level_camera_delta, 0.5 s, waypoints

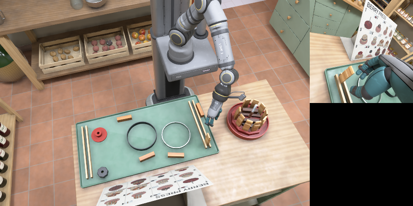R 208 972 488, 9 99 -9, -69 0 -73, 26, tips 12 20 104, 20 59 106, 5 58 105. Base. Camera 1128, -5 85 52, 100 5 0

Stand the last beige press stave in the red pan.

R481517455496559497499t500500500i500500500m500500500 B500500500
